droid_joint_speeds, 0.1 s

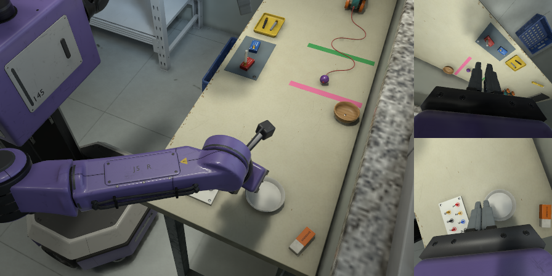R joints 104 18 74 57 109 77 -71, 652 -22 68, 10 52 -85, 99 -16 1, 5. L joints 157 52 46 101 -30 -112 102, 490 315 216, 22 14 -97, -50 87 1, 11. Torso joints 569. Camera 745 -421 740, -26 53 -81, 90 43 0

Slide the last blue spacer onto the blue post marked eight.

[0.37, -0.41, -0.49, 0.05, -0.50, 0.78, -0.97, 0.94, 0.00, 0.00, 0.00, 0.00, 0.00, 0.00, 0.00, 0.88, 0.000]
